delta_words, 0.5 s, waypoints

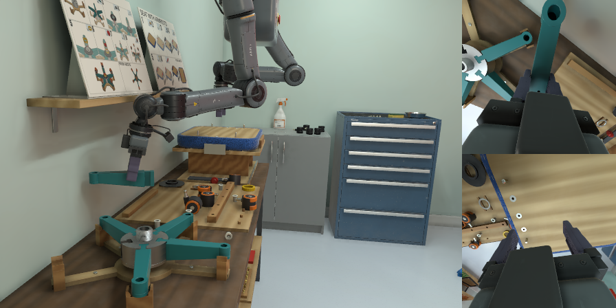R -44 162 1836, 0 100 0, 15 0 99, 94. L -287 286 1097, -20 98 -5, -24 0 97, 34. Base. Camera 474, 1 19 98, 100 -3 0

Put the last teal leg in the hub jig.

R right 0 L left 5 down 27 near 204 ccw 12 close 32
